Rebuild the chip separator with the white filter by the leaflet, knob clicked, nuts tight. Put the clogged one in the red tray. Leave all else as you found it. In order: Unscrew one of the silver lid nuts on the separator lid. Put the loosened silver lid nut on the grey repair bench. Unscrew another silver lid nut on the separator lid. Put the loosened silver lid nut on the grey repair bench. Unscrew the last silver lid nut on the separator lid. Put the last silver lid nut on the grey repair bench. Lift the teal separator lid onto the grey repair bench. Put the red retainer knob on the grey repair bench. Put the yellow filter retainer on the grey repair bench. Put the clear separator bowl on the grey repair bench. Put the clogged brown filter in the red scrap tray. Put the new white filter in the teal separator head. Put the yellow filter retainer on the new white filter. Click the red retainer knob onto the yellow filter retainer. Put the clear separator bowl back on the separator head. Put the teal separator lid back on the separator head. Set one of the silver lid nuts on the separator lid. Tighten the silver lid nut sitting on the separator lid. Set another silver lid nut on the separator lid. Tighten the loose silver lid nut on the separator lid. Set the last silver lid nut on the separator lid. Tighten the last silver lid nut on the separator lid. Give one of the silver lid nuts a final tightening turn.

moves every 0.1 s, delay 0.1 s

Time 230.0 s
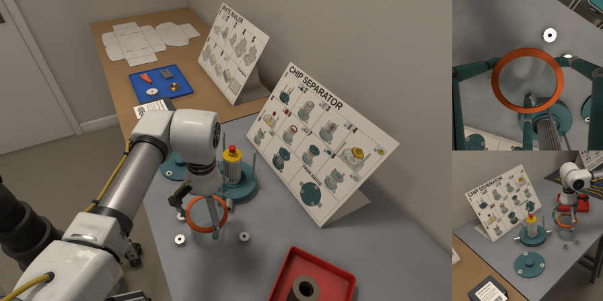C546 R481659339500600500462500593089t500449699i544526699m457526700e438584258

R498493500t500543490i446468482m553468482
R498487501t500534494i456472488m544472488
R499479501t500527496i464476491m536476491
R499475501t500522498i470479494m530480494
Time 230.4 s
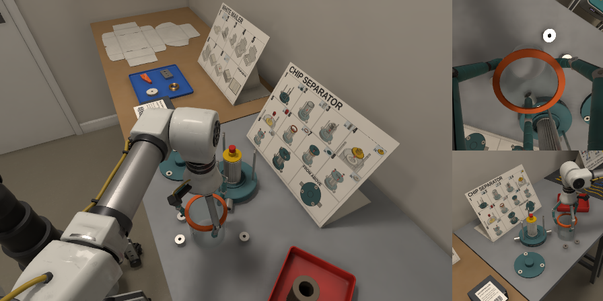C546 R481656339500600500462500593089t500450698i544527699m457527699e438583258

R498479501t500519498i474482495m526482495
R498486500t500518499i475483496m524484496
hold
hold
